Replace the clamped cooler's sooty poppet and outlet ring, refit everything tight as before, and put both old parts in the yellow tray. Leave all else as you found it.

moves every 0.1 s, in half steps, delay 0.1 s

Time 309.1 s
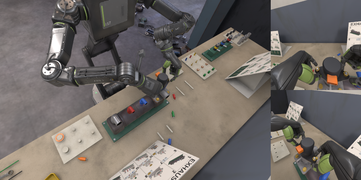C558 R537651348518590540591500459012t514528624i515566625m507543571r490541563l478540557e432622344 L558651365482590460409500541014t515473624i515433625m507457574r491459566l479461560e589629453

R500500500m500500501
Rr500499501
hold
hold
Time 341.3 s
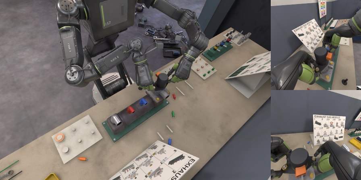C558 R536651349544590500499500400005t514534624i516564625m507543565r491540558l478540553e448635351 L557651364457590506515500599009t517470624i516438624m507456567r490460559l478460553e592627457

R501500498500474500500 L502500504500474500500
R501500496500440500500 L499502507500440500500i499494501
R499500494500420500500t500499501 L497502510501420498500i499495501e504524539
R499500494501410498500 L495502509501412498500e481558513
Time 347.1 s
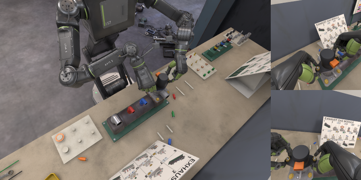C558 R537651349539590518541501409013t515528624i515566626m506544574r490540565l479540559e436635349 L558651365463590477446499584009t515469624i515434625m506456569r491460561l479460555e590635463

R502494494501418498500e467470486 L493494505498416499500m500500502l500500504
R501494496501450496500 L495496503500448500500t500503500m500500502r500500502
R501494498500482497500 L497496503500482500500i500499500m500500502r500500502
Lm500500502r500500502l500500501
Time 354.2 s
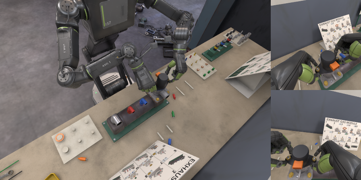C558 R537651349542590514531500405012t515528625i515566625m506543574r490540566l479539560e440637350 L558651364461590479453500588012t514472625i515434626m506457574r490459566l478460559e592633464

hold
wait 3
R498498499
hold
hold
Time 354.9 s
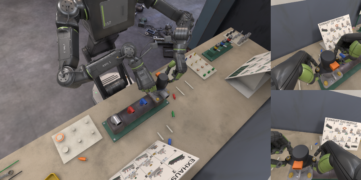C558 R537651349542590514531500405012t515528625i515566625m506543574r490540566l479539560e440637350 L558651364461590480453500588012t514472625i515434626m506457574r490459567l479461559e592633464

hold
R499500502 L497502503500480500500
R499504502500502500500t500506500i500495500 L496504505500462500500t501495500i501506500e495504491
L496500505500472500500
Rt500506500i500495500 Lt500495500i500506500
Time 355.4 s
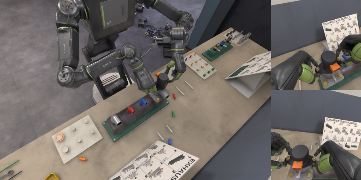C558 R537651349542590513530500405011t515529625i515565625m506543574r490540566l479539560e440637350 L558652365464590474441499581011t515471625i515435626m506457574r490459567l479461559e591634463

Rt500502500i500499500 L499498502500498500500t500498499i500503499
Rt501506498i501494498m500501499r500500499l500500499 Lt501494498i501507498m500500498r500500498l500499499
Rt501509497i501491497m500500497r500500497l500500497 Lt501491497i502509497m500500497r500500497l500500497
Rm500500497 Lm500500497l501500497
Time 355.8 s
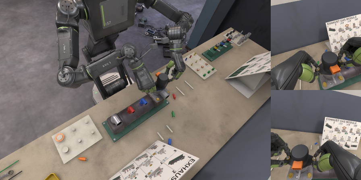C558 R537651349542590513530500405002t515534624i516560625m506543573r490540565l479539559e440637350 L558651365465590473437500578002t515466624i516441625m506456573r490459566l479461559e591634463

Ri501493498m500500497r500500497l501500497 Lt500493498m500500497r500500497l501500497
Rm500500497r500500497l501501498 Lm500500497r500500497
Rm500500497r500500497l501501498 Lm500500497l500500498
Rm500500497r500500497l500500498 Lm500500497r500500497l500500498
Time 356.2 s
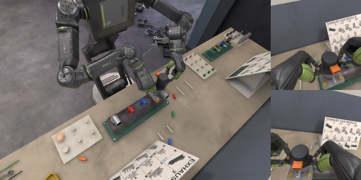C558 R537651349542590513530500405002t515535624i516559625m506544570r490540562l479539556e440637350 L558651365465590473437500578002t515466624i516442625m506456570r491460562l479461555e591634463

R499498502500502500500t501509497i501492498m500500497r500500497l500500498 L497498500500502500500t501492498i501509497m500500497l500500498
R497498503499516502500t501513496i502489496m500500497l500500498 L497498500500516500500t501488497i501513496m500500497r499500497l500499498
R498498506499530502500i502488496m500500497r500501498l500501498 L500498500500532500500i502513495m500500497r499499497
R498498506500536500500t502514496i502488496m500500497 L501500498500538500500t501488496m500500497l500499499
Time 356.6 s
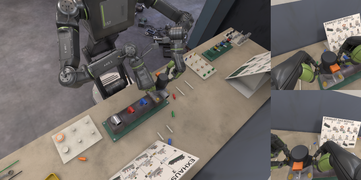C558 R536651349543590508519500402001t514536624i516559625m506544565r491540558l479540553e443638351 L558651365462590477447500585002t516465624i516442625m506456565r490460558l479460552e592633464

R498498506500538500500t503513496m500501498l500501499 L498500499500540500500i502513495m500499498l500499499
R498498506500538500500i502487495r499501499l500501499 L497500497500540500500i502511496m500499498r500499499
R499500504499538502500t505511496m500501499 L497500497500538500500i502512496l500499499
R497500503499538502500t506509497i502488496r499501499e544498512 L494500498500538500500
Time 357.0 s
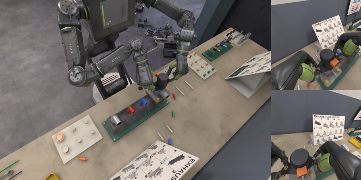C558 R537651349544590498494501400000t512537623i516560625m507545563r490541557l478541551e450639353 L558651364458590487471500596003t518466624i516443625m507455563r490458557l478459551e592632464

R496500505500536500500t505507498i501491497e536482503 L494502498500538500500t498490497i501509497r500499499
R497500503498522499500t501502499i500497499 L494502498500524500500t499497499i500503499r500499500
R499500502t499499500i499501500m500500501 Lt501502500i500499500r500501500l500501501
Rt500497500i500503500 L492502501503502500500t502504500i499496500
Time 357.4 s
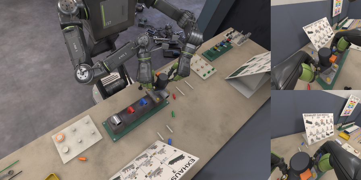C558 R536651349542590488473500404001t512537623i516561625m507545563r490542556l478542551e458636354 L559651364456590495491501600003t516467624i516442625m507455562r490458557l478459551e592631462

Rt500495500i500505500 Lt502505500i500495500
Rt502491501i500506500m500500503r500499504l500498504 Lt501504500
Rt503490501i500503500m500499507l500499503 Li499497500
Rt503491502i499500500m500499504r500499507l501498506 Li499497500
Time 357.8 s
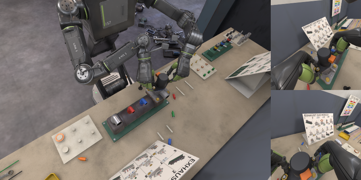C558 R536651349542590488473500404009t513532623i516566625m507545565r490541559l478540553e458636354 L558651364456590496492500600009t518471624i516439624m507455562r490459557l478459552e592631461

R500500500500494500500t503493501m500498505l501499504 L497500503500494500500
R500498497500468500500t502495501m500500505r500500504l501499504e463492483 L499500504500466500500i500497501
R499498494500440500500 L498498506500438500500i500497501
R497496495501428498500t500498501m500500502r500500502 L494496508500424500500
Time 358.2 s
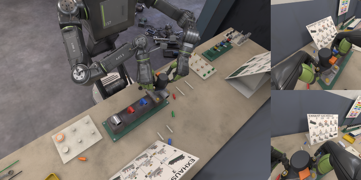C558 R537651349543590498496500400016t517524625i515566625m507543573r490540565l479539559e450635351 L558651364458590486468500595012t518472624i515436625m507455562r490459557l478459552e592631464

R497494495501430498500t499502500m499500501l500500501 L492492507498426499500m500500502r500500501
R495494496500456497500t499504500 L495492503498454499500t499500500m500501506r500500502l500500503
Rt499504499m500500501 L499496502500484500500t498500500m500502507r500501506l501501503
R502496501 Lm500501506r500501504l501502504
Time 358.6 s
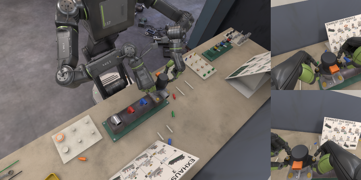C558 R536651349542590513529500404013t516526625i515566625m506543574r490540566l478539560e439635349 L557651365466590472437500578011t517472624i516435625m507456568r490459559l478460554e591633463

Lt498500500m500499504l501501504
Lm500499504r500500502l500500504
Li499499500m500500502
Lm500500502r500500502
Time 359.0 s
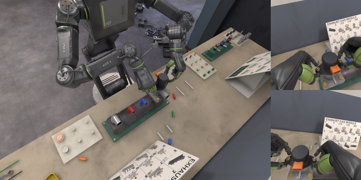C558 R537651349542590513529500404012t516527624i515566625m507543574r490540566l478539560e440635349 L558651365466590473437500578012t515472624i515435625m507456572r490460563l478461559e591633463

Lm500500502r500500502
R497496500500498500500i500501500 L499496502t500501500r500500502l501500501
R494484498e497484495 L503484505
R488468496t499499500i500502500 L508470509t500502500i500499500
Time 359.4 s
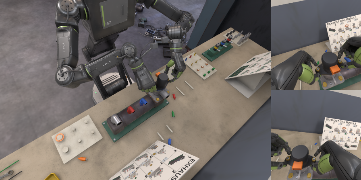C558 R536649348542590513530500405012t516527624i515566625m507543574r490540566l478539560e439633348 L558650365466590473437500578013t515473624i515434625m507456574r490460565l479461560e592632463

R478454498i500501500 L511456514
R468448502 L515448523501502498500
R448446517 L523442539506504492500
R432450533 L527440555510508485500
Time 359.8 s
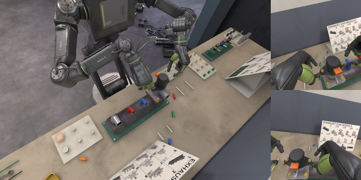C558 R529639349542590513530500405014t515527624i515567625m507543574r490540566l478539560e435628346 L562639370468591475438500579015t515474624i515433625m507456574r490460566l479461560e594626465

R433462541 L527438568512512482500
R445476546500498503500 L531440574514512480500
R464488545496490512500 L532438575514512480500
R482496542491482521500e519474492 L532438575512512482500
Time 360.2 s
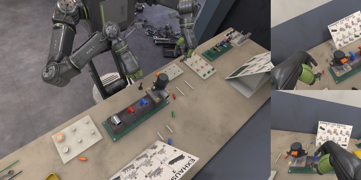C558 R518633357541590513531500405014t515527624i515567625m507543574r490540566l478539560e430627346 L569628384479596484445501583015t515474624i515433625m507456574r490460566l479461560e598619471

R492504542488478524500e523462490 L533440573512512482500
R495510545488476524500e525456492 L532440572514512480500
R496512546488476524500e531456494 L527442568512510482500
R499514546488478524500e539456496 L524448563513510484500
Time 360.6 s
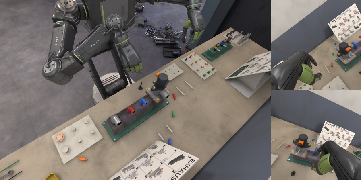C558 R516635366522597510547499411014t515527624i515567625m507543574r490540566l478539560e435619344 L577615400492600494453501588015t515474624i515433625m507456574r490460566l479461560e600609480

R500512541489480520500e535458498 L518462548509508489500
R499510533492484517500e528460500 L510476529506504492500
R499506517e513474500 L503486513
Re503494500
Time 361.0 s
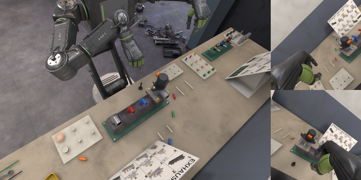C558 R516638374507600505558500419014t515527624i515567625m507543574r490540566l478539560e442610343 L581608409500600500457500590015t515474624i515433625m507456574r490460566l479461560e600604485

Le500498503
R496498499500500500500
hold
hold
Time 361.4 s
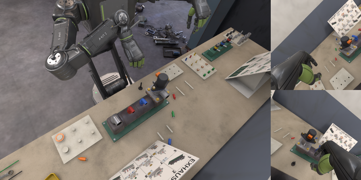C558 R516639374507600505558500419014t515527624i515567625m507543574r490540566l478539560e442609343 L581608409500600500457500590015t515474624i515433625m507456574r490460566l479461560e600603486

hold
Rt500499501i500502501m500500501
Rt500491502i500512502m499501511
Rt500477502i503524502m498511532
Rt500468499i506531499m497537546
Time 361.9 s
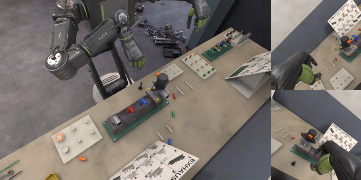C558 R516639374507600505558500419030t515517626i516580628m506544588r490540566l478539560e442609343 L581608409500600500457499590015t515474624i515433625m507456574r490460566l479461560e600603486

Rt501471497i506525497m500558537
Ri506515497m502546517
Rm502528502
Rm501511499
